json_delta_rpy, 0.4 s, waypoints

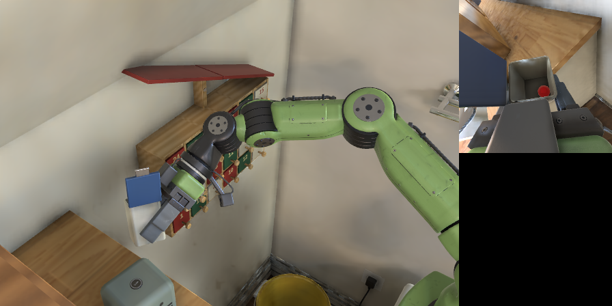R 562 209 1191, 16 84 -52, 79 -42 -45, 60. Camera 101 579 1846, 45 -62 -64, -80 -59 0

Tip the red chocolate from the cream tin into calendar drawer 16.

{"arm": {"position": {"x": 5.9, "y": -21.8, "z": -7.3}, "rotation": {"roll": 2.5, "pitch": 10.1, "yaw": -13.7}, "grip": 0.53}}
